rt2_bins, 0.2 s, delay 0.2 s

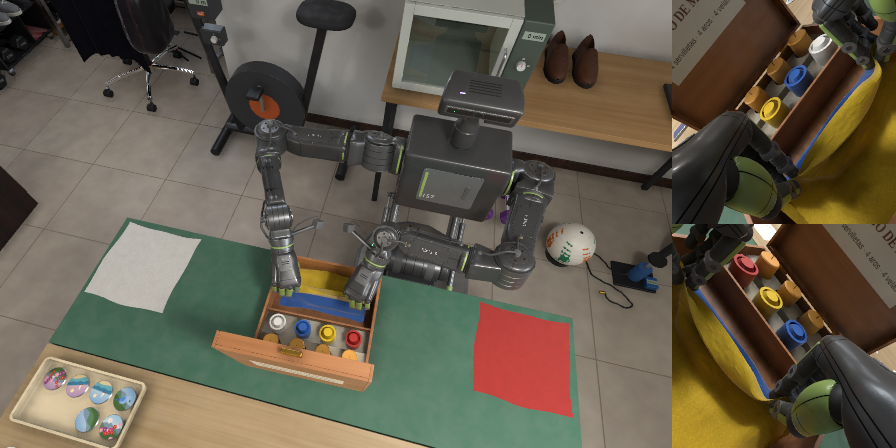R 450 -364 820, 9 1 -100, 90 43 9, 0, tips 15 37 124, 21 49 125, 3 45 124, -13 47 122, -27 49 110. L 439 -196 823, 9 0 -100, -93 36 -9, 0, tips 15 -33 124, 21 -47 125, 2 -46 125, -13 -47 122, -28 -49 110. Base. Camera 862 -153 1864, -53 -12 -84, -24 97 1

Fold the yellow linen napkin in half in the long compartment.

0 130 128 124 128 126 127 255 128 128 128 128 128 128 128 128 128 128 128 128 128 128 128 130 128 124 128 127 128 254 128 128 128 128 128 128 128 128 128 128 128 128 128 128 128 128 128 128
